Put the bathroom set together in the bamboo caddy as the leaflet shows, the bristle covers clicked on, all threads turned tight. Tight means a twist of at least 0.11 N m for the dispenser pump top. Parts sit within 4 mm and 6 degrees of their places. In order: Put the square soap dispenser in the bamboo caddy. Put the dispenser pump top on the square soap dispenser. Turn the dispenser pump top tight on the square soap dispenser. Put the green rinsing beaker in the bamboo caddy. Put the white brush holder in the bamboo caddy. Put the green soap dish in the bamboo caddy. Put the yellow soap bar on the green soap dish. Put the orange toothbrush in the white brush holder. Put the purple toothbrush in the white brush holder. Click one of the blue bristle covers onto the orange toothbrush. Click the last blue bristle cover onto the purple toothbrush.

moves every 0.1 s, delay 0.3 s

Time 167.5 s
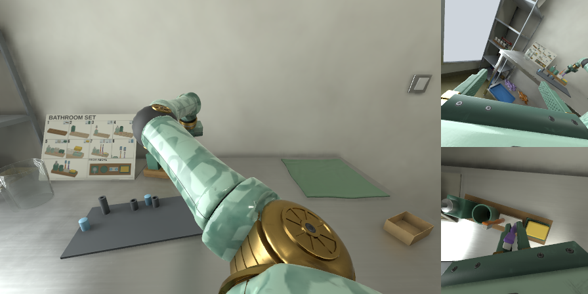C523 R464577430487593533594501535011e466526340 L407563156446512584579473555110e494599110 E425523

R500514500
R500511500
R501506500
hold
hold
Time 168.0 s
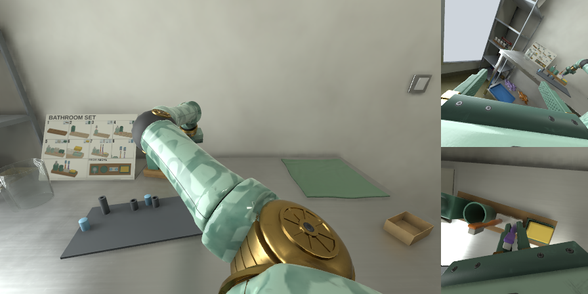C523 R463586430487594533594501535011e466529340 L407563156446512584579473555110e494599110 E425523

hold
R500501500499500500522
hold
R501501500
hold
R501494499
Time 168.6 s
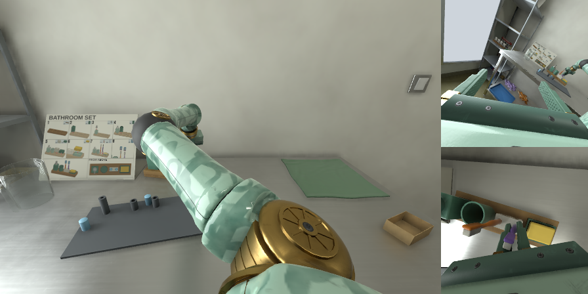C523 R463586430487593533594501535021e466529340 L407563156446512584579473555110e494599110 E425523

R500483500
R500469500
R500457499
R499449497
R497448493
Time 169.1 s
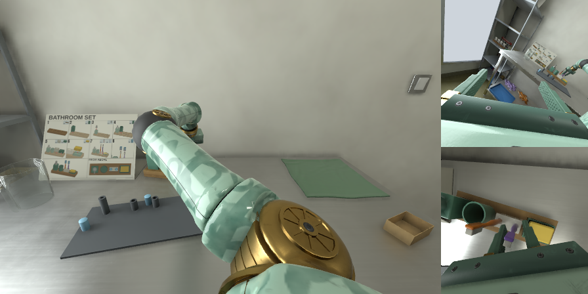C523 R464584430487594532594501535033e466528340 L407563156446512584579473555110e495599110 E425523

R495456488499504502500
R492472483498510505500
R491488480497514507500
R489499477496516508500
R488506474496516509500
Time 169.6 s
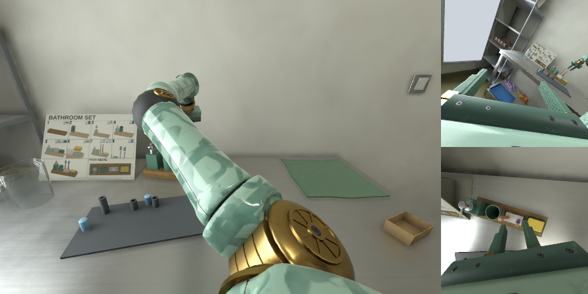C523 R462559427486594532594502533033e469517338 L407563156446512584579473555110e494599110 E425523

R487510472496516509500
R487512471495516509500
R486512472495516508500
R485513472495516508500
R485513472494516508500e485506475
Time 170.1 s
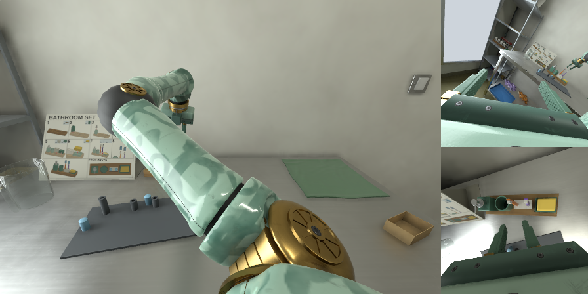C523 R456559415481593531598518505033e459515326 L407563156446512583579473555110e494599110 E425523

R484513473493516508500e488505479
R483512474493516508500
R483512474493516508500
R482513474493516508500
R481513475493516508500
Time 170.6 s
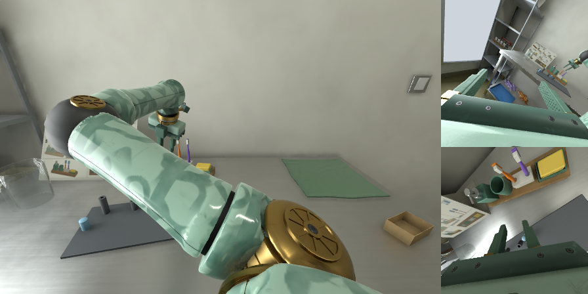C523 R448566400476593529591532473033e450519313 L407563156446512584579473555110e495599110 E425523

R482513476493515507500
R481512477492515507500
R480512477491516507500
R480513477491516506500
R479513477491515506500
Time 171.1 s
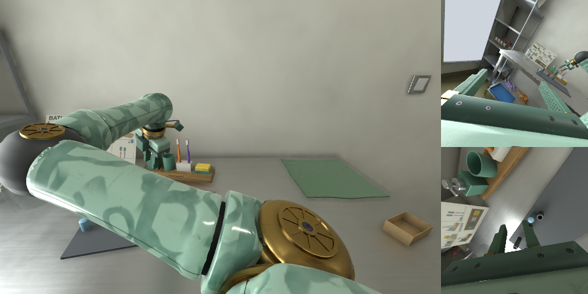C523 R438573386471592525573539444033e444526301 L407563156446512584579473555110e495600111 E425523

R477512478491515506500
R475513477491515507500
R473514477491515506500e497512481
R473514478491515506500
R474513479491516505500
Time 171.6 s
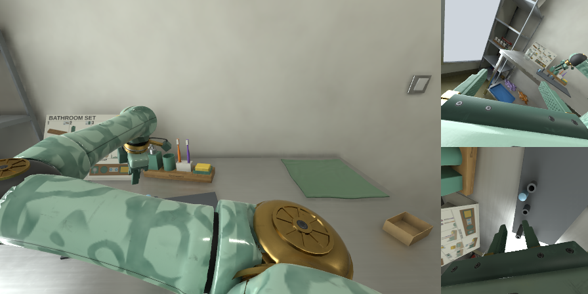C523 R425580373466592519546534418033e440535289 L407563156446512584579473555110e494600110 E425523

R476512481490516505500
R478511483490515504500
R479510485490515504500e499517494
R477510484490515504500e500535495
R476512483489515505500e501544498
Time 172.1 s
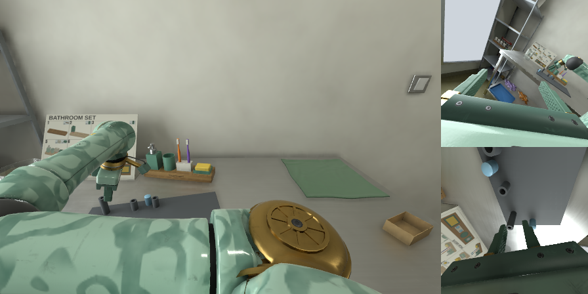C523 R412587362463592514519523405033e440541283 L407563156446512584579473555110e495599110 E425523

R477511483490513504500e503536499
R482509487492511503500e503524499
R488505491495507503500e502513499
R494503496498503502500
hold
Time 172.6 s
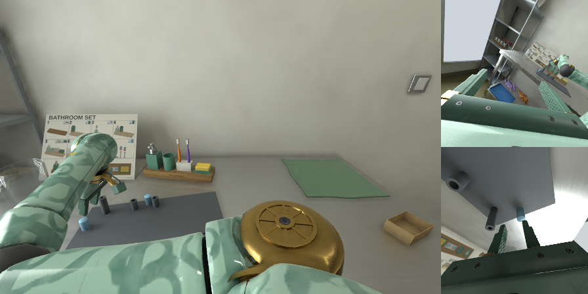C523 R399593353460591508489504401033e440559280 L407563156446512584579473555110e495599110 E425523

hold
hold
hold
R501511500499500500519e502512502
R501521499e505523503
R501525500499500500500e507528504
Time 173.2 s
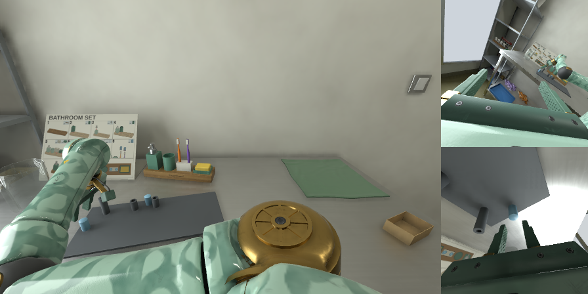C523 R397594352458591507485500401033e441560280 L407563156446512584579473555110e494599110 E425523

R500522500e507526504
R500515500e505520503
R500506500e503512502
Re502505501
hold
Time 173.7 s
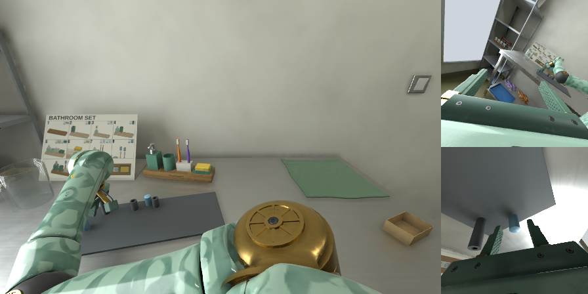C523 R397605351459591506485499401052e443572282 L407563156446512584579473555110e494600110 E425523

hold
hold
R500500500500500500460
R500499500500500500460
R501499500500500500468
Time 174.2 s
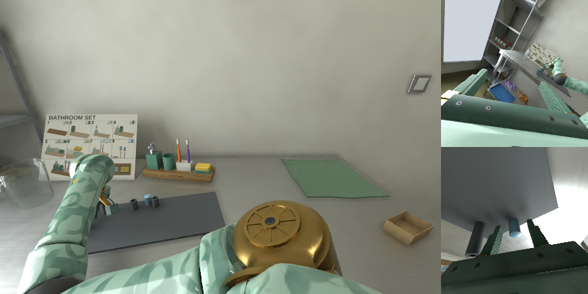C523 R397605352458591506485499401052e444574282 L407563156446512584579473555110e494599110 E425523

hold
R500498500
R500488500e500499503
R502476502e500499508
R507465509500502500500e499497516
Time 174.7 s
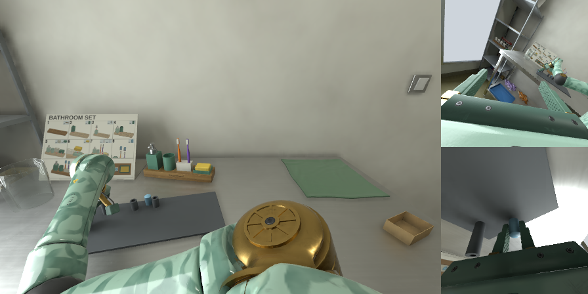C523 R397605352458591506485499401021e444573282 L407563156446512584579473555110e495599110 E425523

R512459517500504500500e496488520
R520463528500508500500
R526470537500511500500
R530475542500512500500e498479527
R531477544501513500500e500479528
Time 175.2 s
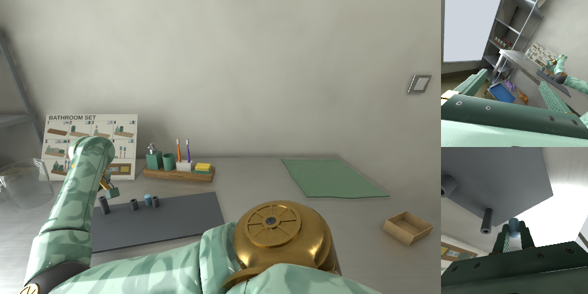C523 R400592355459591507482500402021e443571288 L407563156446512584579473555110e495599110 E425523

R531478543501513500500
R530479543501512500500
R530479543500512500500
R531479543500512500500
R531479543501513500500
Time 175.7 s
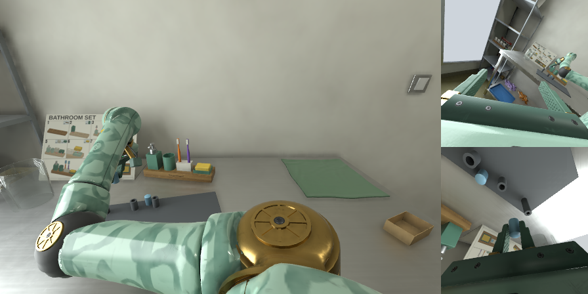C523 R415578377461591516461500408021e443560303 L407563156446512584579473555110e495599110 E425523

R531478543501513500500
R531478543501512500500
R531479543501512500500
R531478543501512500500
R531478542501512501500
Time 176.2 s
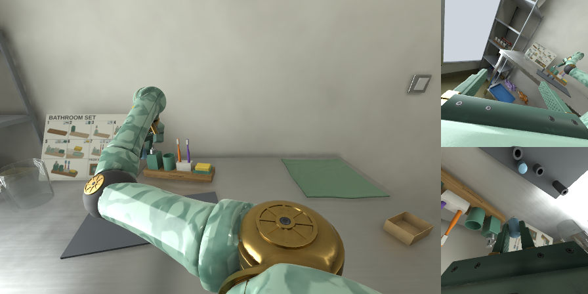C523 R431567400466591524441500419021e449552323 L407563156446512584579473555110e495599110 E425523

R530479542501512501500
R528482540501512501500
R521497529501508501500
R512511516501504501500
R503512507501502500500
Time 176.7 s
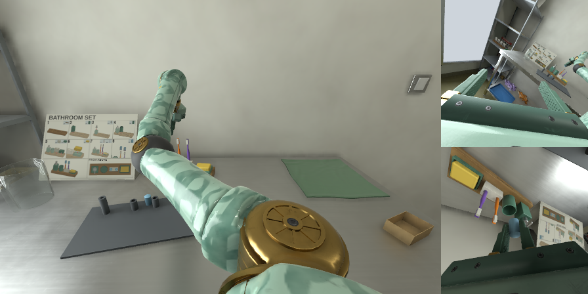C523 R447556423473591531425500434021e465540342 L407563156446512584579473555110e495599110 E425523

R500505502
hold
R500500499
hold
hold
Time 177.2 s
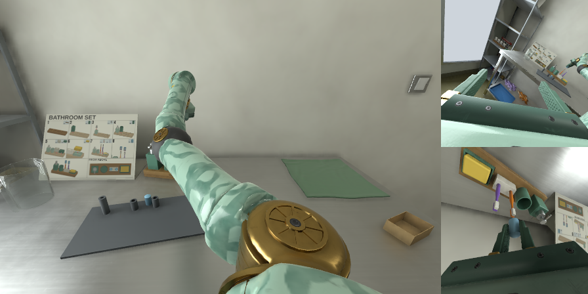C523 R453558431475591534419500441021e472539347 L407563156446512584579473555110e495599110 E425523

hold
hold
hold
R501505499
R501511499499500500500
R501514499
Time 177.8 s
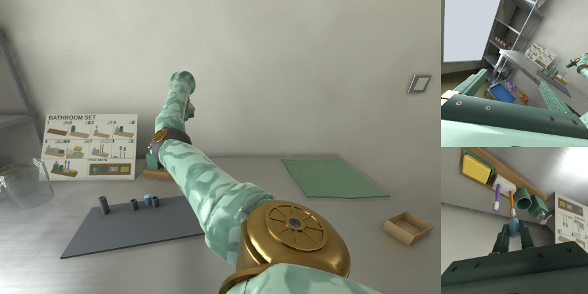C523 R453558431475591534419500441021e471539347 L407563156446512584579473555110e494599110 E425523

R501513500
R501508500
hold
hold
hold
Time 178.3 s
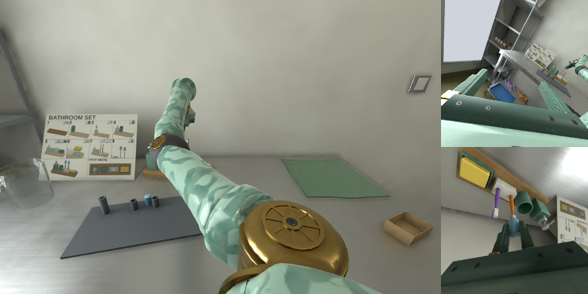C523 R453564431475591533419499441021e470543347 L407563156446512584579473555110e494599110 E425523

R500505500
R500511500
R500514500
R500513499
R501513499
R501512500
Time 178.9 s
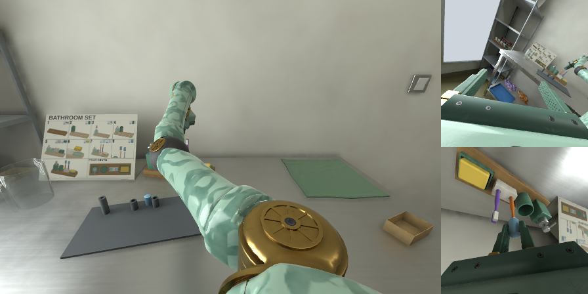C523 R453566431475591533419499441021e470545347 L407563156446512584579473555110e494599110 E425523

R500513501
R499511501
R499503502
R499494502
R500485501498500499500
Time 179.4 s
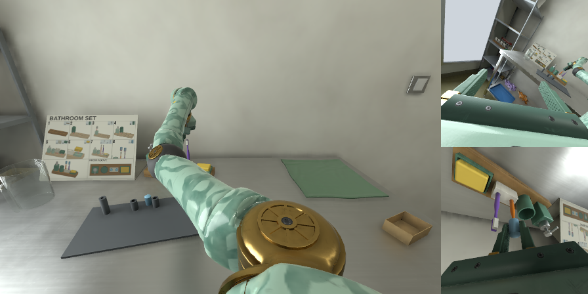C523 R453570431474590535419500441021e468549346 L407563156446512584579473555110e494600111 E425523

R501479499
R501484499
R500493500
hold
hold
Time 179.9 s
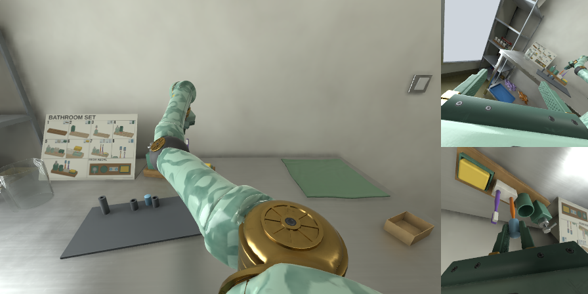C523 R454565431476591532419499441021e470544347 L407563156446512584579473555110e494599110 E425523

hold
hold
hold
hold
hold
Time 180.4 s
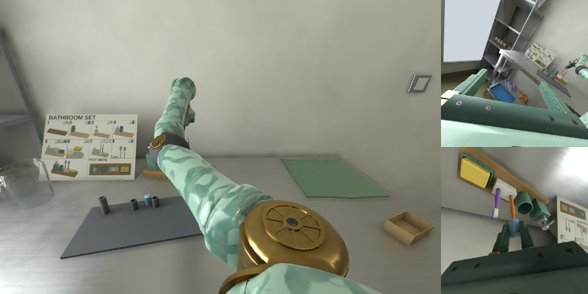C523 R453563431476591533419499441021e470543347 L407563156446512584579473555110e494599110 E425523

R500505500
R501511500
R501514500
R500513500
R500507500
hold
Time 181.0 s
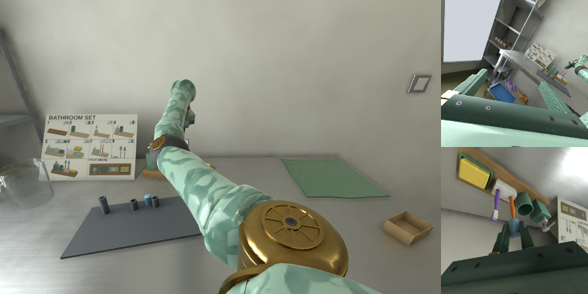C523 R454566431476591533419499441021e470546346 L407563156446512584579473555110e494599110 E425523

R501500499
hold
hold
hold
R500499500500500500521
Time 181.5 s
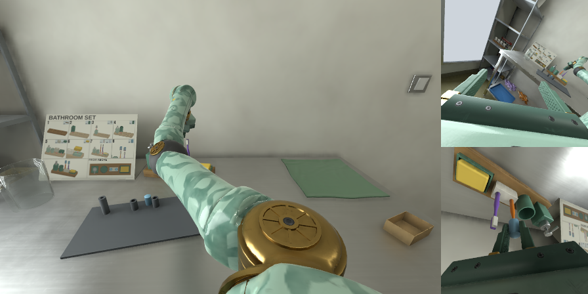C523 R454569431476591533419499441021e469547346 L407563156446512584579473555110e494599110 E425523

hold
hold
hold
R501498500
R501488500
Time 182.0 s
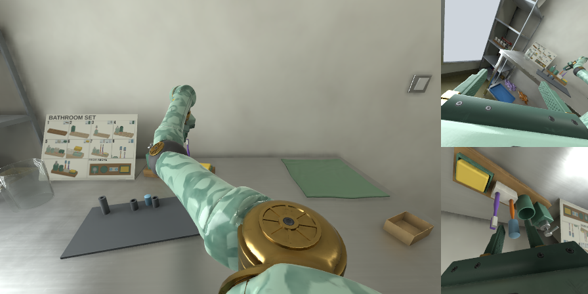C523 R453569431476591533419500441042e469547346 L407563156446512584579473555110e494599110 E425523

R500476498
R498465493500498500500
R495463487500495500500
R491485476501490500500
R487511466501484500500
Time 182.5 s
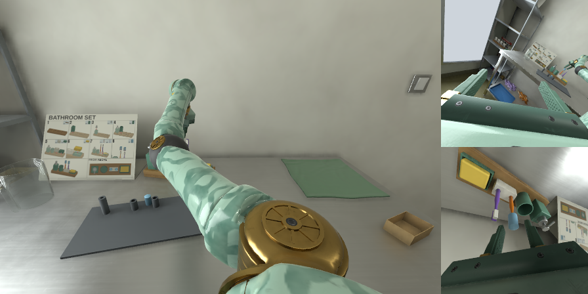C523 R453562430476591533419500441042e470543346 L407563156446512584579473555110e494599110 E425523

R484530460500481500500
R484536459499482500500
R485538458499482499500
R485538457499481499500
R486538457499482499500
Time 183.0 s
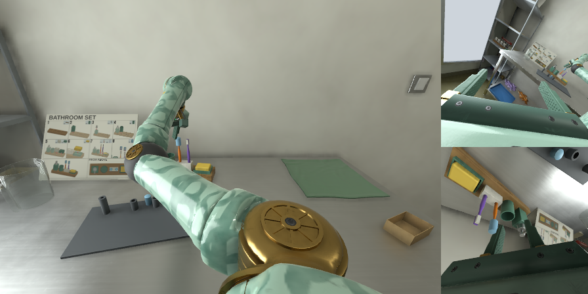C523 R447563415467591527436500423042e460545337 L407563156446512584579473555110e495599110 E425523

R486538458499483499500
R487536459499483499500
R487535461499483500500
R489530467499485500500
R492523474499488499500
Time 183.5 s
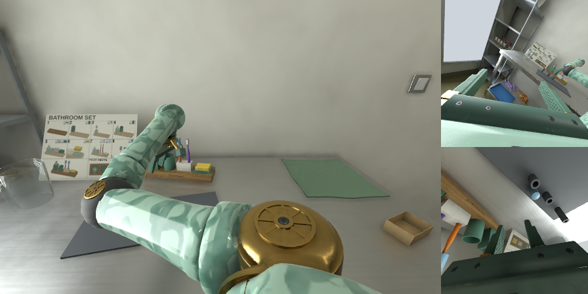C523 R439582393461591516464501407042e448556319 L407563156446512584579473555110e494599110 E425523

R496513485499493499500
R499506494
R500501499500499500500
hold
hold
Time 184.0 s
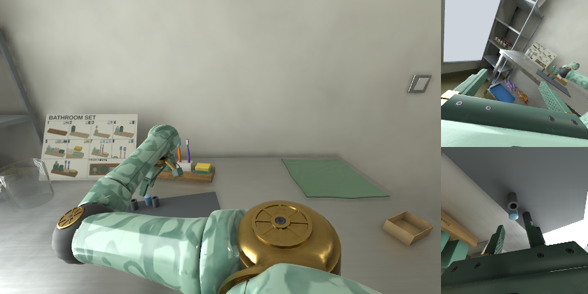C523 R434594379458591507484500401042e444561307 L407563156446512584579473555110e495599110 E425523

hold
R500511500499500500510
R500522500
R500526501
R500521500
R500514500
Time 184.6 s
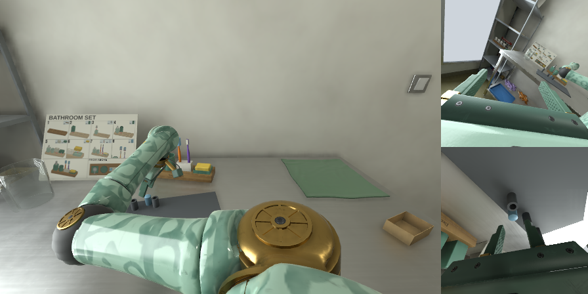C523 R434596379458591506485500401043e444563307 L407563156446512584579473555110e494599111 E425523

R500506500
hold
hold
hold
R501499499500500500460
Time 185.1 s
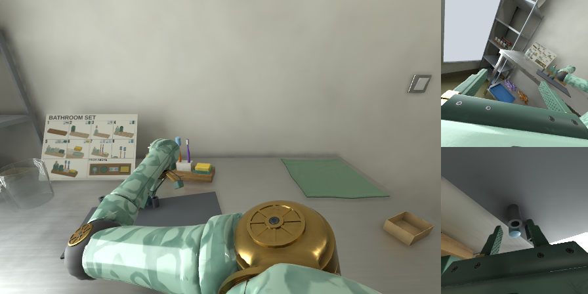C523 R434605379458591506485499401052e446570306 L407563156446512584579473555110e494599110 E425523

R501500499500500500460
R500500500500500500460
R500500500500500500477
hold
hold
R501494500
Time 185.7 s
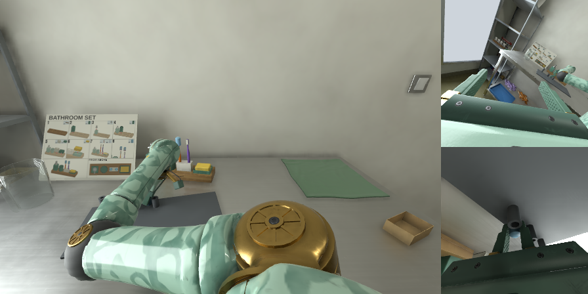C523 R434605379458591506485500401021e446570306 L407563156446512584579473555110e494599110 E425523

R501484500
R502472503500501500500
R504462507500502500500
R508458515500505500500
R514461525500511500500
R519466533500516500500
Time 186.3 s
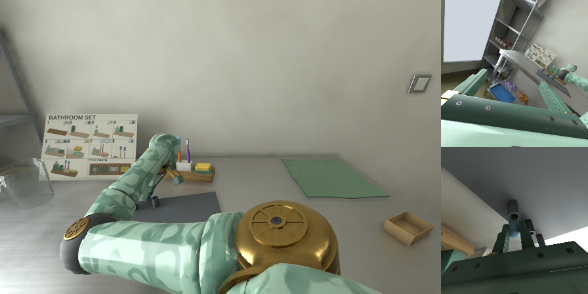C523 R435597380458591507483500401021e444562308 L407563156446512584579473555110e495599110 E425523

R521469537501517500500
R522470538501517500500
R522470539501517501500
R522471538501517501500
R522471538501517500500
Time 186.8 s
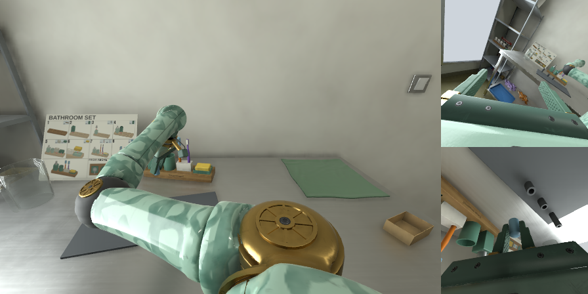C523 R443578395462591516461500408021e449552322 L407563156446512584579473555110e495599110 E425523

R522471538501517500500
R522471538501517501500
R522472538501517501500
R521472537501517501500
R517484529502513501500
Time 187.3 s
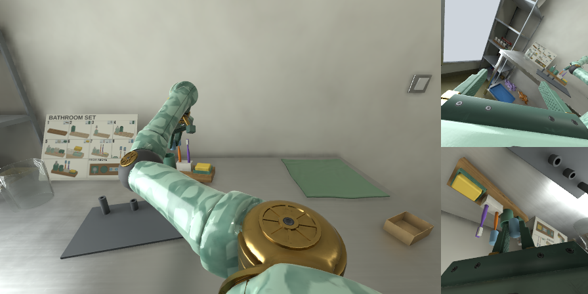C523 R454564414468591526437500422021e459547336 L407563156446512584579473555110e495599110 E425523

R510503517502507501500
R504512508
R500509503
R500503500
hold
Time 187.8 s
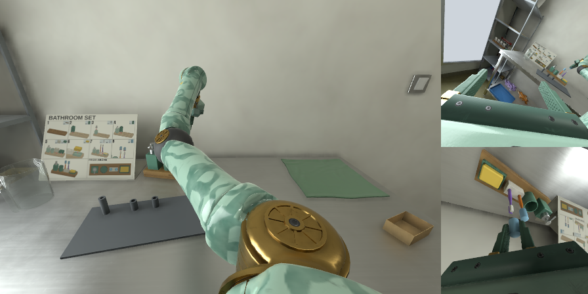C523 R463555430475591533420500441021e472541348 L407563156446512584579473555110e494599110 E425523

hold
hold
hold
hold
R501506498499501499500
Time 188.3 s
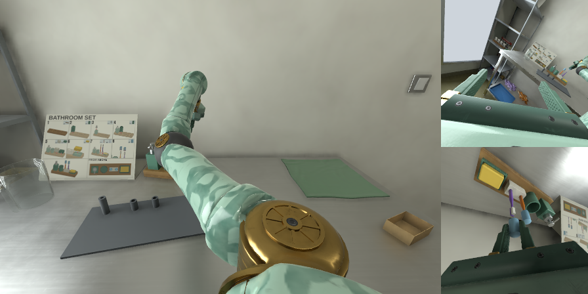C523 R463558430475591534419500441021e472542348 L407563156446512584579473555110e495599110 E425523

R502512497498501499500
R501515498
R501513499
R500507499
R500502499
R501500500499500500500
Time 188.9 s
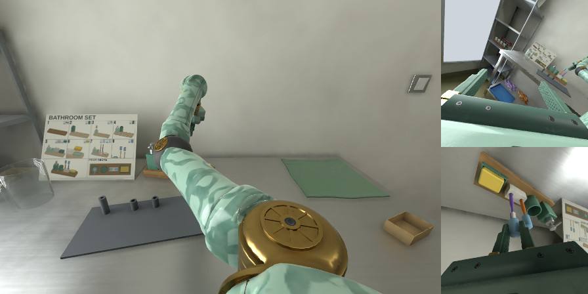C523 R464562430476591533419500441021e471545348 L407563156446512584579473555110e495599110 E425523

hold
hold
hold
R500505499
R500511500
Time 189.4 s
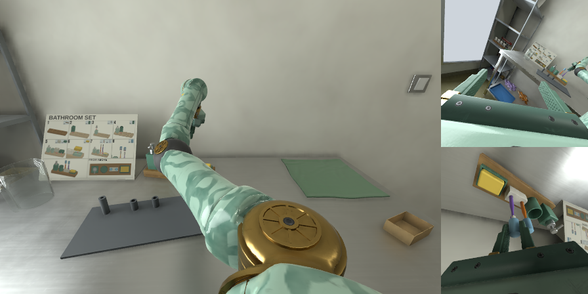C523 R464564430476592532419499441021e471546348 L407563156446512584579473555110e494599110 E425523

R500513500
R500513500
R500513500
R501512500
R500513501
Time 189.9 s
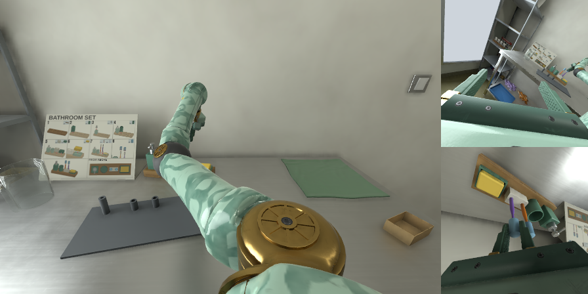C523 R464568430476592532419499441021e471549347 L407563156446512584579473555110e494599110 E425523

R499511502
R499504502
R499495502
R499486502
R500479500
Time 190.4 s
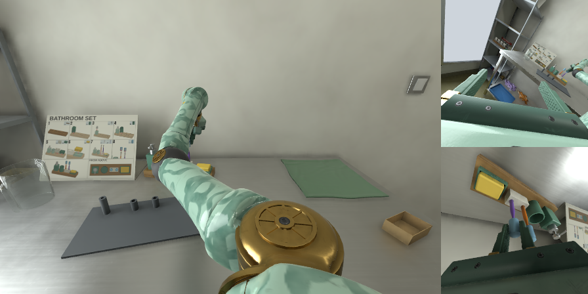C523 R464570430475591533419499442021e470552347 L407563156446512584579473555110e494600111 E425523

R501484499
R501493499
R500499500
hold
hold
